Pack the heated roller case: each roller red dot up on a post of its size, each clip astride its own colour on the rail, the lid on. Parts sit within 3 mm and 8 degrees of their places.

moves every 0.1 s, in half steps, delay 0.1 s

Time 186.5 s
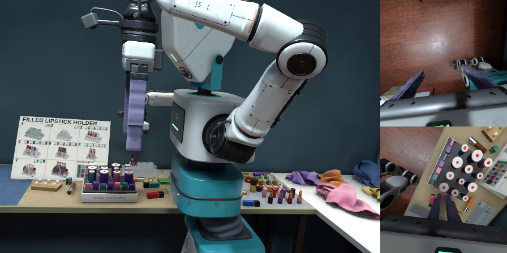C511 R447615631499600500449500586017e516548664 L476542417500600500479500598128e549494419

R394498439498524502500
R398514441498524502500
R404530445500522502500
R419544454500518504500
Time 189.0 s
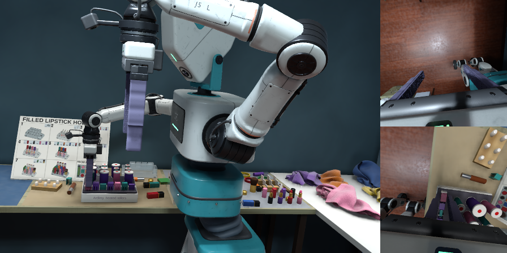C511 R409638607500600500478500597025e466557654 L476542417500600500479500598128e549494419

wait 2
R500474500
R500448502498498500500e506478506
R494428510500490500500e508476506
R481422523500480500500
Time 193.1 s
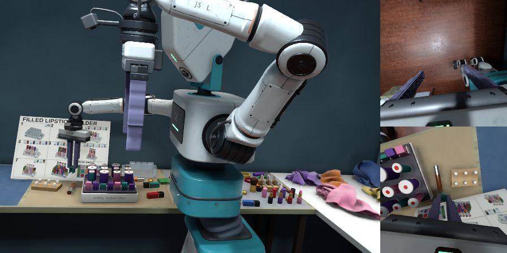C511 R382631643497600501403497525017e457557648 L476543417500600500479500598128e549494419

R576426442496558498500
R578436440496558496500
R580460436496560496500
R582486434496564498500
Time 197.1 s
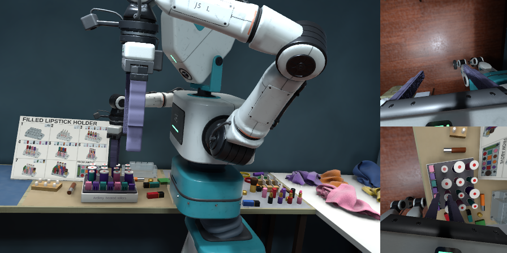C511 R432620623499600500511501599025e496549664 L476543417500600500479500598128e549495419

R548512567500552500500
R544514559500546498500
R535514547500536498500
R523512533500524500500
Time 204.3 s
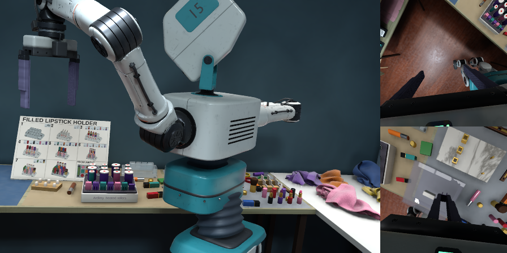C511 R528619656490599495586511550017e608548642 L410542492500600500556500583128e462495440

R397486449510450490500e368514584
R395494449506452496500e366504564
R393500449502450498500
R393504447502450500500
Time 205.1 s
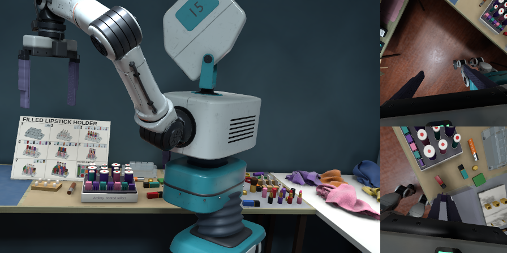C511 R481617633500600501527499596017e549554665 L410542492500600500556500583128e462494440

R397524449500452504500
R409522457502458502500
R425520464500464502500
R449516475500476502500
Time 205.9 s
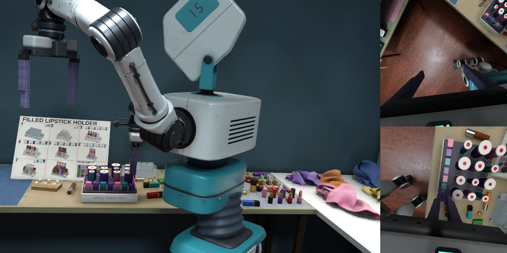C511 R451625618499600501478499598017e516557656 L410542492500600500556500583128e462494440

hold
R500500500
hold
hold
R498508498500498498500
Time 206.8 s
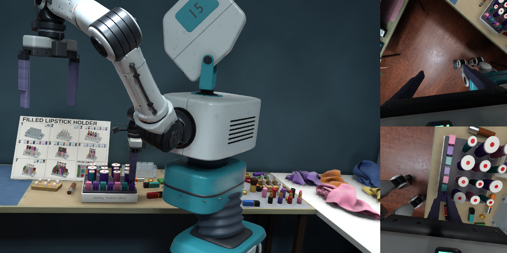C511 R450631617499600501477499597017e516560655 L410542492500600500556500583128e462494440

R500546498498500498510
R502548496498500498507
R504550494
R504550492
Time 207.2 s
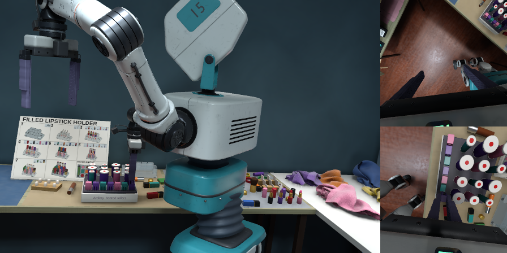C511 R450631618499600502478498597017e515561655 L411542491500600500556500583128e462494440

hold
hold
hold
hold
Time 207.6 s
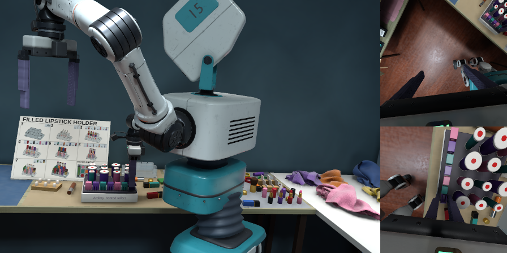C511 R451638617500600501477500597025e515564654 L410542492500600500556500583128e462495440

hold
hold
R500492502498498504500
R500488506496498510500
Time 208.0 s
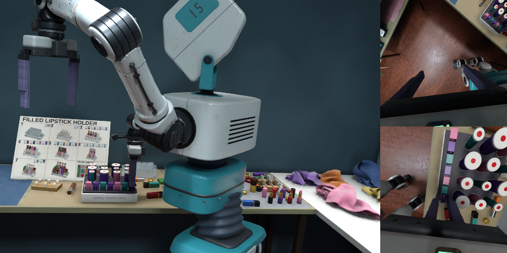C511 R451638617500600500477500597025e516563654 L410542492500600500556500583128e462494440

R500490504495500520500
R502494500493500526504
R502498500491500532500
R502500500491500534500e579506524
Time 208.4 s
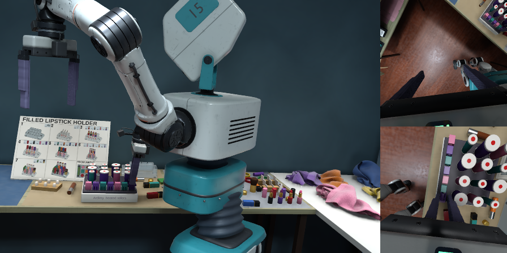C511 R451635618486599497477500597025e524564658 L410542492500600500556500583128e462495440

R502502500491500534500
R502500500491500536500
R502500500491500536500
R502500500491500534500
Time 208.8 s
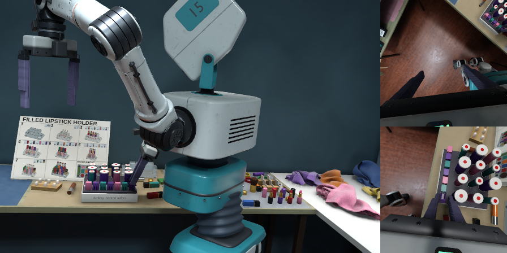C511 R451635618461591490477500597029e542566663 L410542492500600500556500583128e461494440

R502500500491500534500
R502500500493500536500
R502500500493500534500
R502500500491500532500
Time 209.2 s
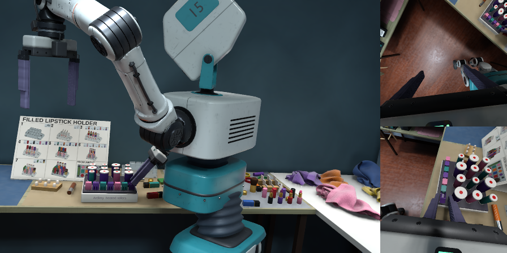C511 R451635618438577485477500597029e559569663 L410542492500600500556500583128e461494440

R500500500493500528500
R502500500495500522500
R502500500496500514500
hold
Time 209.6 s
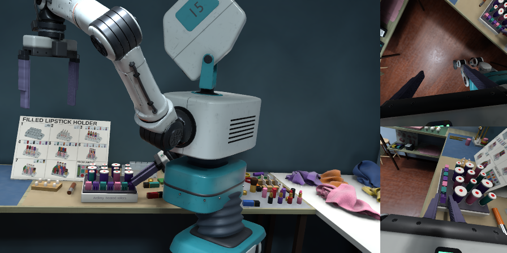C511 R452635618423562482477500597029e569572660 L410542492500600500556500583128e461494440

R498500502500500500500
R498500502
hold
hold
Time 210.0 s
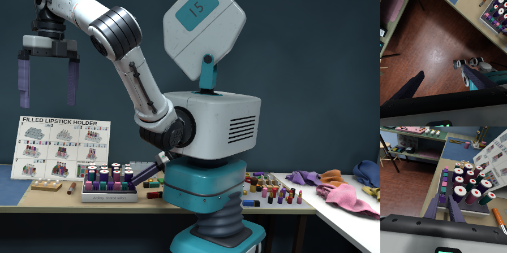C511 R452635618422560481476500597029e570572660 L410542492500600500556500583128e461494440

R500500500500500500471
R500500498502500500500
hold
R500500500
hold
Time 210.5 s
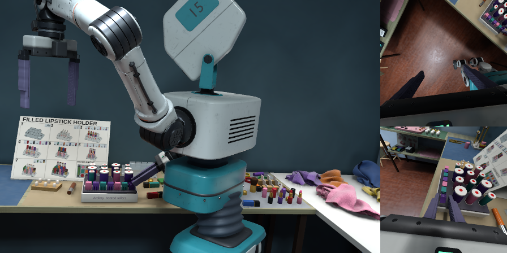C511 R452635618422560481476500597029e570573660 L410542492500600500556500583128e462494440

hold
hold
hold
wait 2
R502496502500502498500
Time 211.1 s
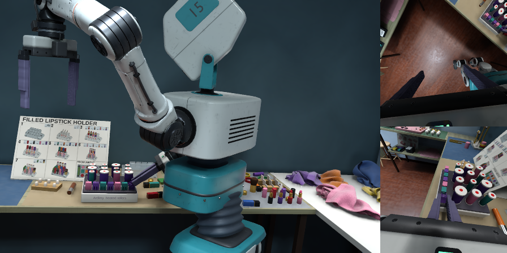C511 R452635618422560481476500597017e570573660 L410542492500600500556500583128e462494440

R504490502500504494500
R504486504504504486500
R502486504507500476500
R500486504507500468500
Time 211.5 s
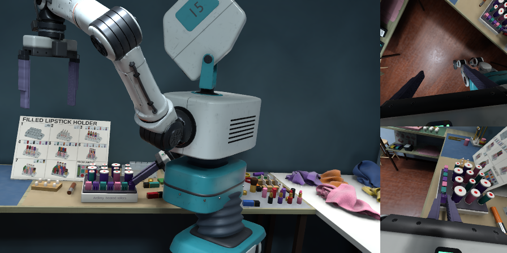C511 R453634618425564484478500598017e569571661 L410542492500600500556500583128e462494440

R500488502509502464500
R500488502509500464500
R498490502509500464500e418476506
R496490502511500462500
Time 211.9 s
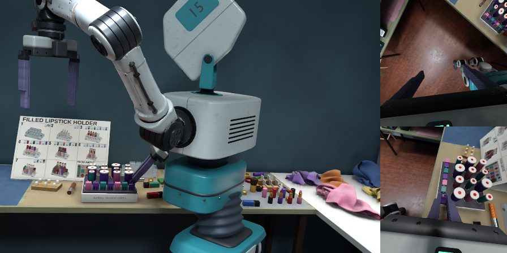C511 R453631618444582487478501598017e556567663 L410542492500600500556500583128e462494440

R494492502511500462500
R494496498507500464500
R494496496507500464500
R494496498509500464500
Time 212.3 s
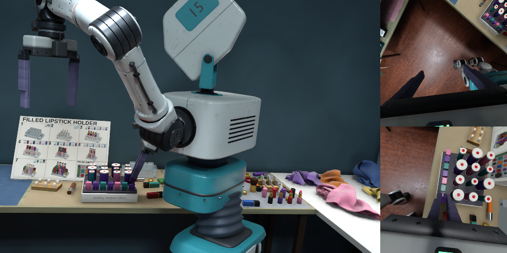C511 R452629618469595493478500598017e536562662 L410542492500600500556500583128e462494440

R494498498509500464500
R494500498509500468500
R494500500507500472500
R494500500505500478500
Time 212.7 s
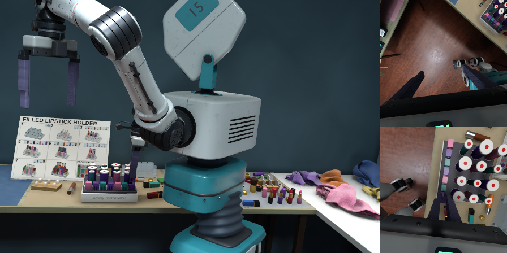C511 R450629618496600499478500598017e518559656 L410542492500600500556500583128e462494440

R496500498504500484500
R498500500504500492500
hold
hold
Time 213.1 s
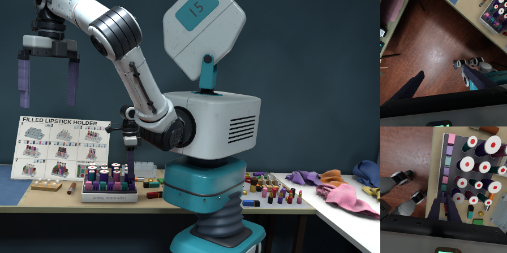C511 R450629617509600502478500598017e510558651 L410542492500600500556500583128e462494440

hold
hold
hold
R502506496498500498500
R502512494
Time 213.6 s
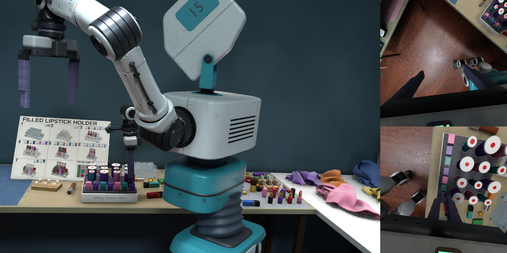C511 R450629618509600502478500598017e510558651 L410542492500600500556500583128e461494440

R500522496
R500528498
R500530500
R500528500500500500510
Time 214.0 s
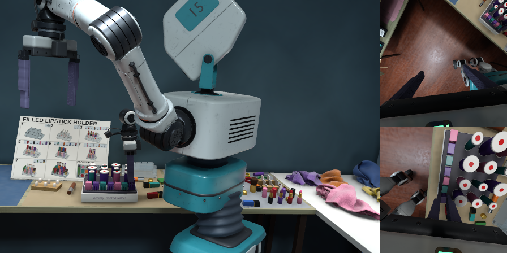C511 R450634617510600502478500598017e509561651 L410542492500600500556500583128e461494440

R500522500500500500508
R500512500
hold
hold
hold
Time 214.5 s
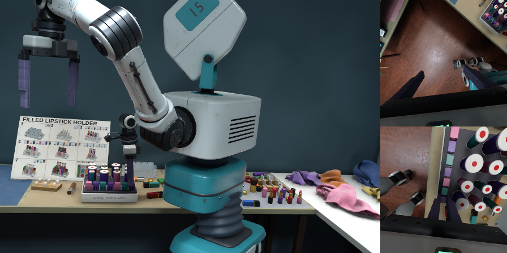C511 R450637617510599502478500598017e509563650 L410542492500600500556500583128e461494440

hold
hold
hold
R500476500502500500500
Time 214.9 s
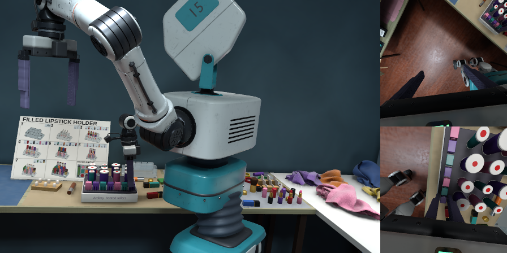C511 R450638617510599502478500598025e509563650 L410542492500600500556500583128e461494440

R502450502
R510426504e510458512
R524418509500500502500
R555440522
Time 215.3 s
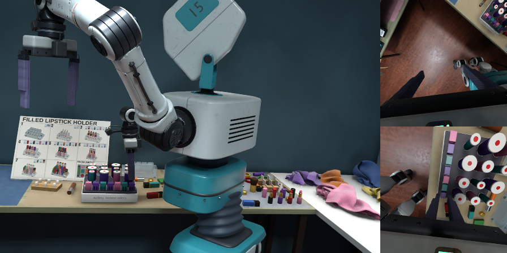C511 R451628617510600503478499598025e510558652 L410542492500600500556500583128e461494440

R587472536500502502517
R601488543498502504500
R605492543498502504500
R605496543498502502500
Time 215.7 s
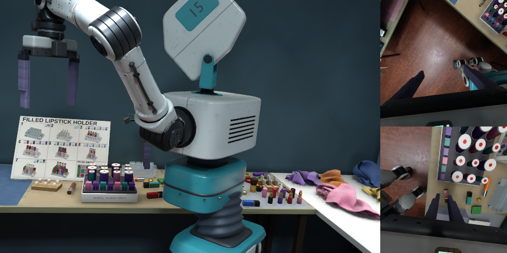C511 R467619624506600503479499598025e528554661 L410542492500600500556500583128e461494440

R605498543498502502500e628494518
R605502545498502504500e632490504
R603506545
R603514543498502502500
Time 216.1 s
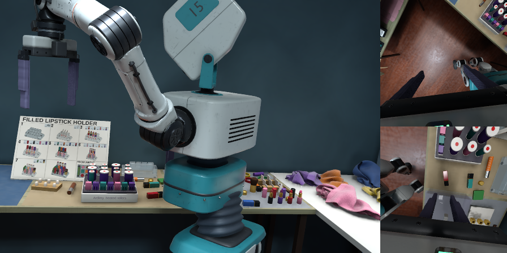C511 R490618634502600502480499598042e557553665 L410542492500600500556500583128e461494440

R597520541498502504500
R585522534
R569520528500500502500
R547514521
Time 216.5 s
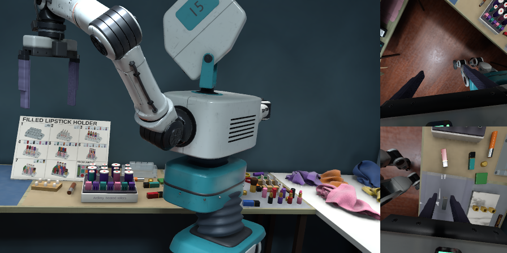C511 R511622643499600500481499598042e586551658 L411542492500600500556500583128e461494440

R530510513
R514504506
hold
R500500500
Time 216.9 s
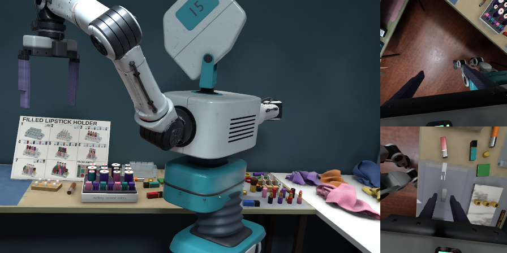C511 R519624646498600500481499598042e595550653 L410542492500600500556500583128e461494440

hold
hold
R498514502500502498500
R496528502
R498536502
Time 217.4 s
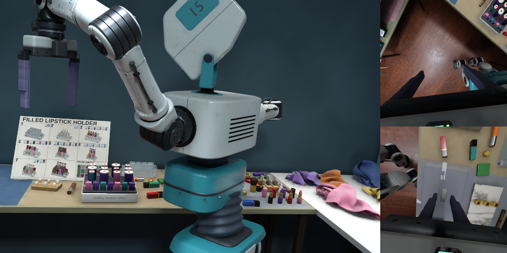C511 R519625647499600501482499598042e594550654 L410542492500600500556500583128e461494440

R498534502500500500460
R500524500500500500460
R500512500500500500460
hold
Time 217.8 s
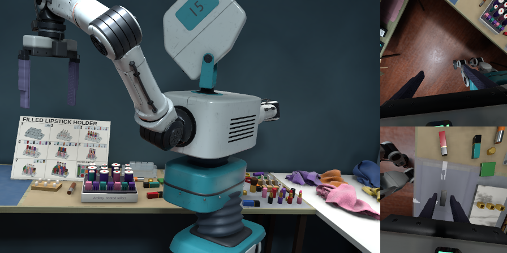C511 R518632647500600500482500598042e592551655 L410542492500600500556500583128e461494440

R500500500500500500471
hold
hold
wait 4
R500474500
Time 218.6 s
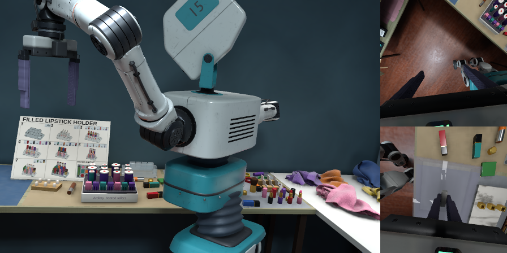C511 R518633647500600500482500598017e592551655 L410542492500600500556500583128e461494440

R496448500502500500500
R474426495
R448416491
R422422488
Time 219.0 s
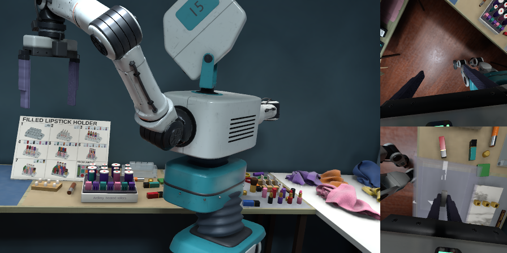C511 R516623646500600501482499598017e591551655 L411542492500600500556500583128e461494440

R404434485e393492541 Le500502500
R396440483500498502500
R394442483
R394444481500498502500
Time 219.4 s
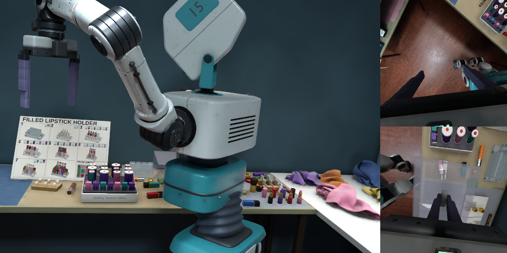C511 R496607643500600501481499598017e568549664 L410542492500600500556500583128e461494440

R394448481
R390464483502498502500
R384480483e394482483
R382492483500498504500e395484473
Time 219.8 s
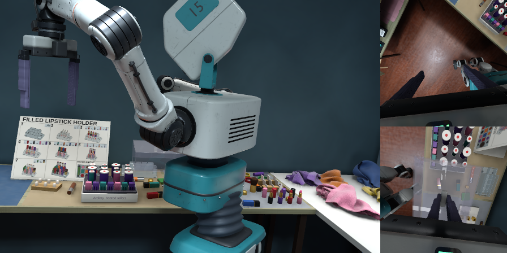C511 R473597639500600500480500598017e541546664 L410542492500600500556500583128e461494440

R380498483e397492465
R382506483e399498457
R384512483502498502500e401498447
R396516485e416496446
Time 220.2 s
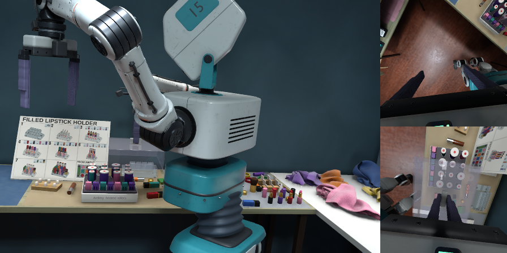C511 R446596635500600500479500598017e517543656 L410542492500600500556500583128e461494440

R414514488502498504500
R440510492
R466508497
R484504502
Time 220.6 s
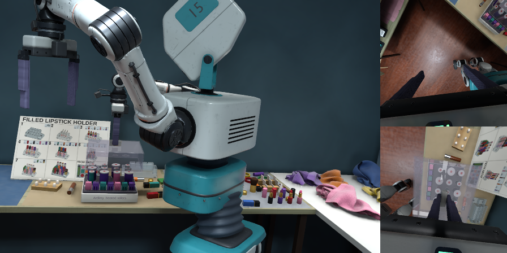C511 R427599631499600500478500598017e501543645 L410542492500600500556500583128e462494440

hold
hold
hold
hold
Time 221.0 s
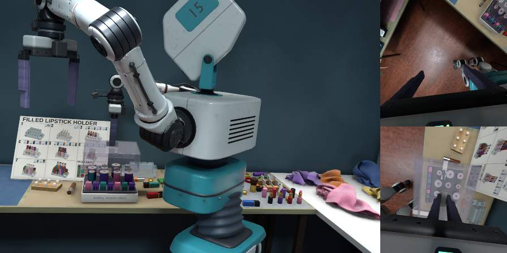C511 R425600631498600501478499598017e500543643 L410542492500600500556500583128e461494440

R500516498500500498500
R502534496
R502546498498498498500
R502548500
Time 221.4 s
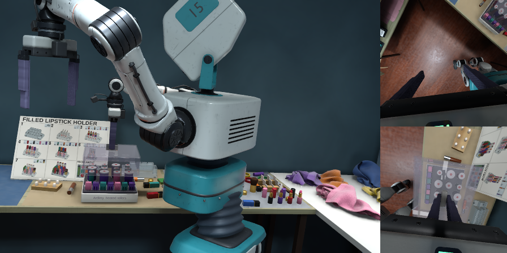C511 R425605631499600500478499597017e500545643 L410542492500600500556500583128e461494440

R500548500500500500500
R500544500
R500540498
R500536500
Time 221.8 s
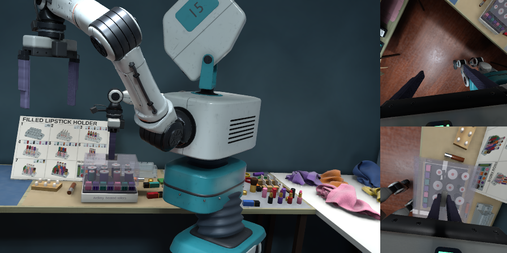C511 R425616631500600500477500597017e500551644 L410542492500600500556500583128e461494440

R500530500
R500524500500500500510
R500514500
R500506500
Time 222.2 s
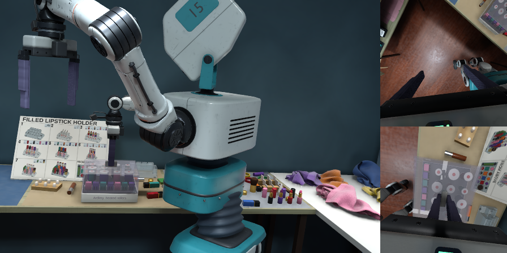C511 R425623631500600500477500597017e500555644 L410542492500600500556500583128e461494440

R500504500
hold
hold
hold
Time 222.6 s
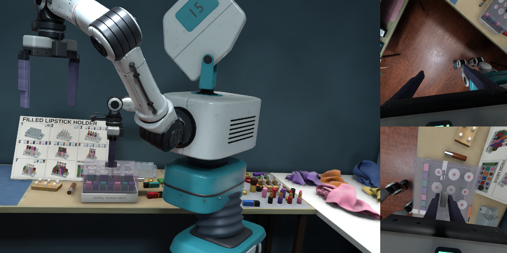C511 R425623631500600500477500597027e500556644 L410542492500600500556500583128e461494440

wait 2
R502478500e500484502
R506456498502500500500e506470506
R516436492
R530424485500500500540
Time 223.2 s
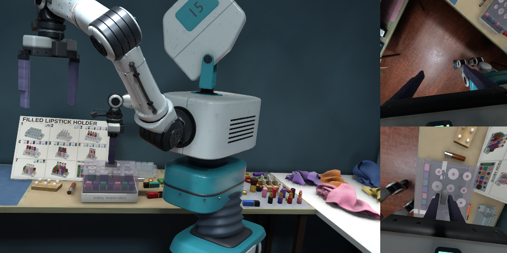C511 R426619631499600501477499597027e500552644 L410542492500600500556500583128e461494440

R553426475500500500540
R571440468500500498540
R569456470498500498540
R557472474498500498531e533484521
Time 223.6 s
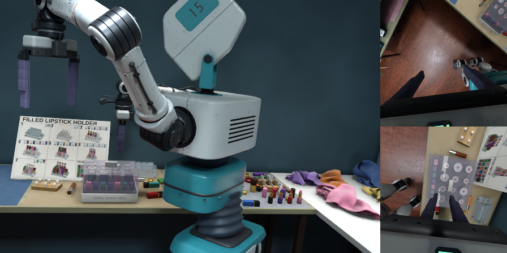C511 R437603626499600502477498597049e508546650 L410542492500600500556500583128e461494440

R536494485
R516510492
R504512496
hold
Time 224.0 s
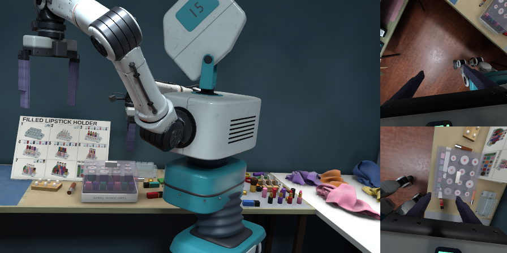C511 R445600622499600501477499597080e513545654 L410542492500600500556500583128e461494440

hold
hold
hold
hold
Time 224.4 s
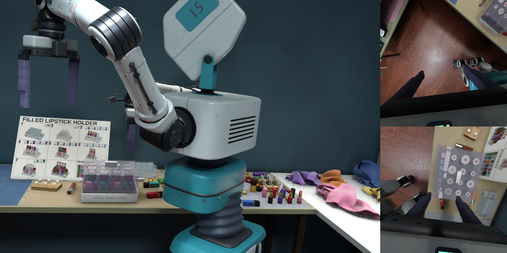C511 R445601622500600501477499597080e513545653 L410542492500600500556500583128e461494440

hold
hold
hold
hold
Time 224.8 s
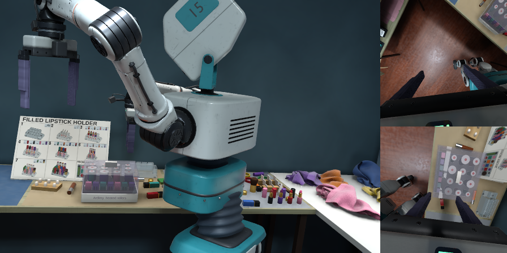C511 R445601622500600501477499597080e513545653 L410542492500600500556500583128e461494440

done
